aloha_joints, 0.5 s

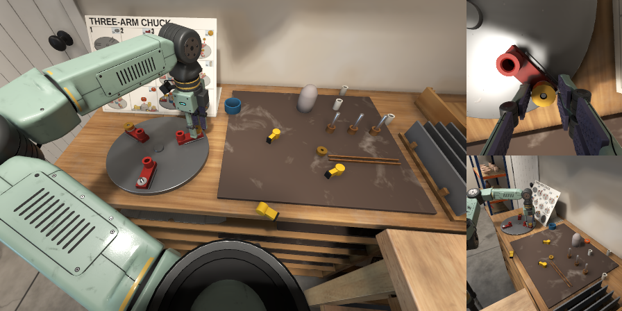R joints -65 108 86 105 71 89 -109, 697 82 909, 0 0 -100, 93 -38 0, 36. Torso joints 614. Camera 232 -5 1338, 63 -4 -78, -6 -100 0
[-1.132, 1.894, 1.497, 1.837, 1.239, 1.551, -1.900, 0.30, 0.614]

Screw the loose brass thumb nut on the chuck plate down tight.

[-1.132, 1.902, 1.505, 1.838, 1.235, 1.542, -2.569, 0.16, 0.614]
